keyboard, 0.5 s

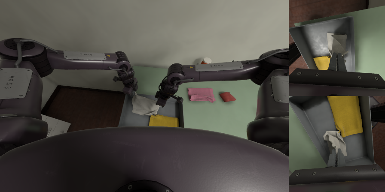R 100 595 262, -10 99 4, -37 0 -93, 3. L -77 598 332, 10 99 -4, 37 0 93, 2. Base. Head 0 62. Camera 844, 0 89 47, 100 0 0

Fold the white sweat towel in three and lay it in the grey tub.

R> a6 f18 s15 x3 L> a5 f18 s15 x2
